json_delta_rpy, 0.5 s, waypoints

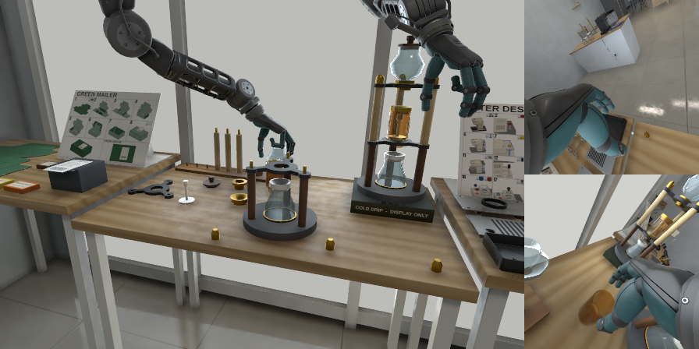R -43 223 873, 2 2 -100, 52 85 3, 72, tips 15 3 124, 24 90 126, 6 90 125, -10 40 66. L 449 327 1073, 0 -1 -100, -100 1 0, 69, tips 15 -5 125, 24 -89 126, 6 -89 125, -10 -40 66. Base. Camera 859 -290 1146, -84 44 -32, 46 89 1

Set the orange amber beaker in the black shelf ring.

{"right": {"position": {"x": 0.6, "y": 0.7, "z": -9.7}, "rotation": {"roll": -0.3, "pitch": -0.3, "yaw": 18.4}, "grip": 0.73, "thumb": {"thumb_x": 0.0, "thumb_y": 2.6, "thumb_z": 0.0}, "index": {"index_x": 0.0, "index_y": -1.9, "index_z": 0.0}, "middle": {"middle_x": 0.0, "middle_y": -2.4, "middle_z": 0.0}, "ring": {"ring_x": 0.2, "ring_y": 0.0, "ring_z": 0.0}}, "left": {"position": {"x": 0.6, "y": -0.2, "z": 0.2}, "rotation": {"roll": -0.2, "pitch": 0.0, "yaw": 0.0}, "thumb": {"thumb_x": 0.1, "thumb_y": -0.1, "thumb_z": 0.0}, "index": {"index_x": -0.1, "index_y": -0.5, "index_z": -0.1}, "middle": {"middle_x": 0.0, "middle_y": -0.5, "middle_z": 0.0}, "ring": {"ring_x": 0.0, "ring_y": 0.0, "ring_z": 0.1}}, "base": {"forward": 0.1, "left": 0.1, "turn_left": 0.0}}
